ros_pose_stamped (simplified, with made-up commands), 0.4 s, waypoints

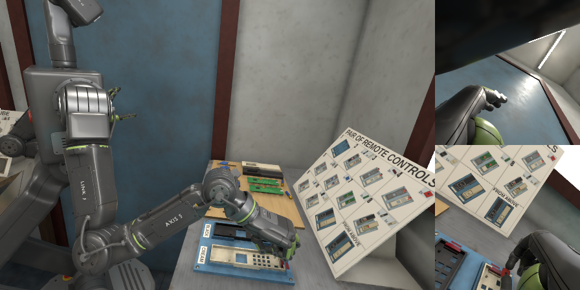R 348 -595 41, 19 -12 -97, 70 -68 22, 2, tips 17 34 106, 18 57 108, 6 44 68, -10 41 61, -22 40 55. L 217 147 264, 84 -24 49, 44 -24 -86, 96, tips 15 12 123, 21 -106 124, 4 -106 125, -13 -107 122, -28 -104 102. Base. Camera -18 -821 435, 56 76 -33, 81 -58 8
right_pose: {position: {x: 0.3480, y: -0.5955, z: 0.0413}, orientation: {x: 0.914, y: 0.389, z: 0.063, w: 0.095}}
right_gripper: {position: 0.0019}
right_thumb: {thumb_x: 0.0172, thumb_y: 0.0337, thumb_z: 0.1063}
right_index: {index_x: 0.0183, index_y: 0.0575, index_z: 0.1084}
right_middle: {middle_x: 0.0064, middle_y: 0.0437, middle_z: 0.0682}
right_ring: {ring_x: -0.0100, ring_y: 0.0412, ring_z: 0.0606}
right_little: {little_x: -0.0216, little_y: 0.0404, little_z: 0.0551}
left_pose: {position: {x: 0.2173, y: 0.1471, z: 0.2639}, orientation: {x: -0.325, y: 0.384, z: -0.717, w: 0.483}}
left_gripper: {position: 0.0960}
left_thumb: {thumb_x: 0.0150, thumb_y: 0.0120, thumb_z: 0.1231}
left_index: {index_x: 0.0211, index_y: -0.1057, index_z: 0.1242}
left_middle: {middle_x: 0.0040, middle_y: -0.1062, middle_z: 0.1253}
left_ring: {ring_x: -0.0125, ring_y: -0.1069, ring_z: 0.1216}
left_little: {little_x: -0.0282, little_y: -0.1044, little_z: 0.1022}
base: {forward: 0.0000, left: 0.0000, turn_left: 0.000}

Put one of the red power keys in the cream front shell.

right_pose: {position: {x: 0.3445, y: -0.6045, z: 0.0195}, orientation: {x: 0.917, y: 0.381, z: 0.062, w: 0.101}}
right_gripper: {position: 0.0000}
right_thumb: {thumb_x: 0.0173, thumb_y: 0.0345, thumb_z: 0.1055}
right_index: {index_x: 0.0184, index_y: 0.0547, index_z: 0.1071}
right_middle: {middle_x: 0.0062, middle_y: 0.0437, middle_z: 0.0688}
right_ring: {ring_x: -0.0101, ring_y: 0.0406, ring_z: 0.0611}
right_little: {little_x: -0.0215, little_y: 0.0404, little_z: 0.0557}
left_pose: {position: {x: 0.2176, y: 0.1475, z: 0.2638}, orientation: {x: -0.326, y: 0.383, z: -0.717, w: 0.483}}
left_index: {index_x: 0.0211, index_y: -0.1056, index_z: 0.1242}
left_ring: {ring_x: -0.0126, ring_y: -0.1069, ring_z: 0.1215}
base: {forward: 0.0000, left: -0.0001, turn_left: 0.000}
